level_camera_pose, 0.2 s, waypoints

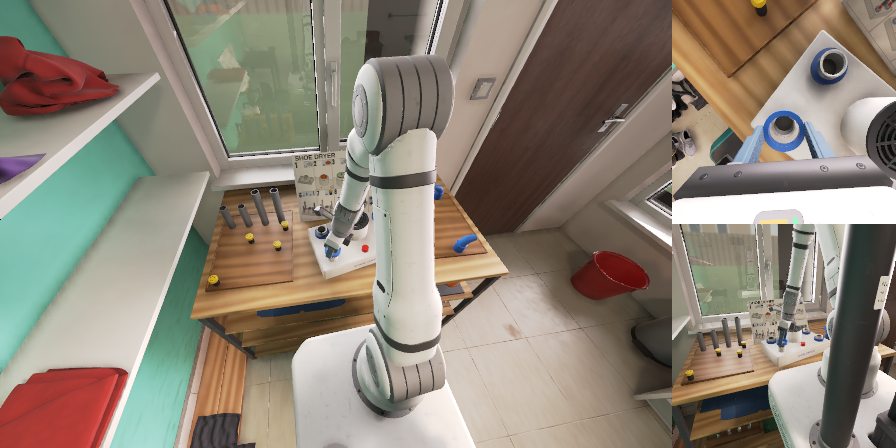R -10 660 462, -21 97 10, 44 0 90, 56. Base. Head -12 49. Camera 790, 0 75 66, 100 0 0
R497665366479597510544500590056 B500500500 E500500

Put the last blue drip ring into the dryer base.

R497666366479597510544500590046
